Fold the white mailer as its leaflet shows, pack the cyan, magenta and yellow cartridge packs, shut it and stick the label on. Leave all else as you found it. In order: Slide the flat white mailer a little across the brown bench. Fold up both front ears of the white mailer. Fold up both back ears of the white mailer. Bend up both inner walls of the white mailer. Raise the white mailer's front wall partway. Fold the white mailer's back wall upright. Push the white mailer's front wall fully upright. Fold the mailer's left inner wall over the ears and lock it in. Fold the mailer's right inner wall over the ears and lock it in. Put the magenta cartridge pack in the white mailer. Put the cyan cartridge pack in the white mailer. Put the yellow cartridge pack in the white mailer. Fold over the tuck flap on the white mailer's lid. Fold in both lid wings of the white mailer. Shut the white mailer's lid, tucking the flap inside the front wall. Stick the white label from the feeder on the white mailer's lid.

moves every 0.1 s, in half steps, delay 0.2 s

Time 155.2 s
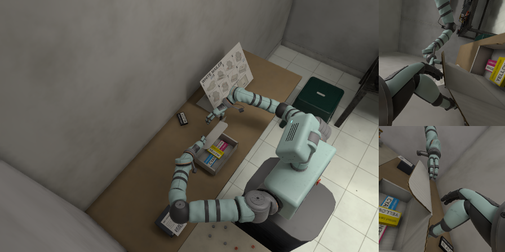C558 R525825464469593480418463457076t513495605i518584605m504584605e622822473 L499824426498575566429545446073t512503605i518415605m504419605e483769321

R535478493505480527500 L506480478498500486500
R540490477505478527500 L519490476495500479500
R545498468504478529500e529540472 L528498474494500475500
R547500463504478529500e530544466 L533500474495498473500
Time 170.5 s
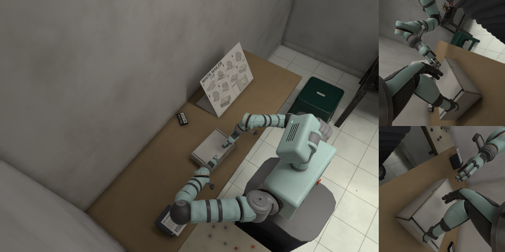C558 R545849441481593532430510429080t512490603i518590604m504589606e631835463 L516847403487593533435518426070t513502604i518419605m504419605e484764320

hold
hold
R503498499
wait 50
B497500500
B486500500
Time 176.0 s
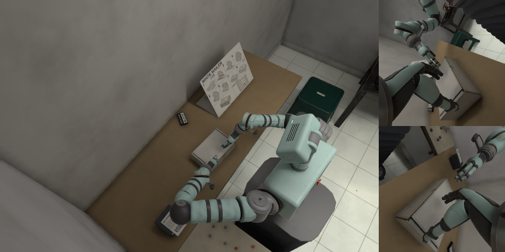C558 R545849441481593532430510429080t512490603i518590604m504589606e631836462 L516847403487593533435518426070t513502604i518419605m504419605e484764320

L504496497 B471500500
B460500499
B458500499
B466500500
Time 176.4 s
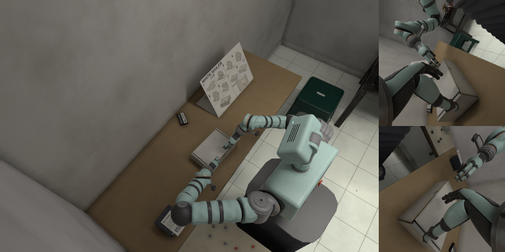C558 R550849436481593531430510429080t512490603i518590604m504589606e640836454 L521848398488594533435518426070t513502604i518419605m504419605e492764312

B482500500
hold
hold
hold
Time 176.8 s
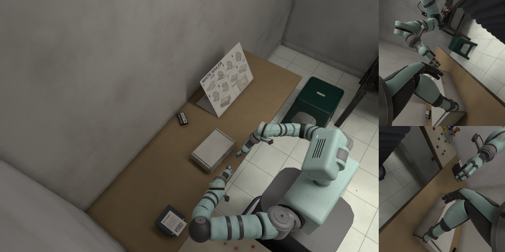C558 R562848426480592532430510429080t512490603i518590604m504589606e646836448 L533846388487593534435518426070t513502604i518419605m504419605e499764307

hold
hold
hold
hold
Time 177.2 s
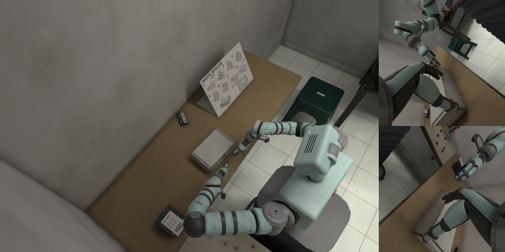C558 R559849428481593531430510429080t512490603i518590604m504589606e646836448 L530847390488593533435518426070t513502604i518419605m504419605e499764306

hold
hold
hold
hold
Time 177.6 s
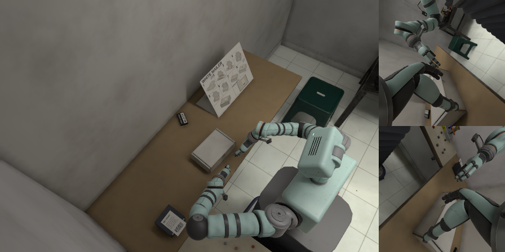C558 R560849428481593532430510429080t512490603i518590604m504589606e646836448 L531847390487593533435518426070t513502604i518419605m504419605e499764306

hold
hold
hold
hold
